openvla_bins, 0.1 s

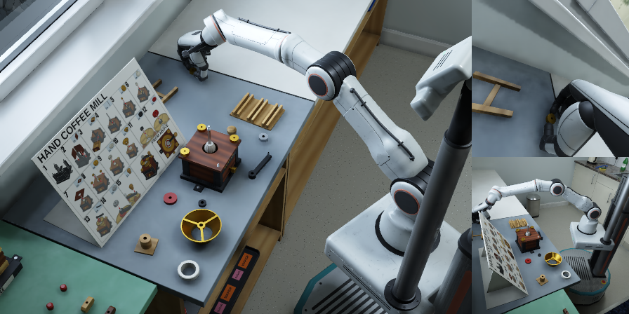R -138 -274 2119, 1 67 75, -57 -61 55, 11, tips 24 43 154, 25 89 156, 9 61 105, -14 57 94, -30 55 85. Base. Camera 1389, -1 -67 -74

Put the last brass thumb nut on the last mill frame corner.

128 128 128 128 128 128 14 128 130 128 128 126 128 128 128 128 128 128 128 128 128 128 128 128 128
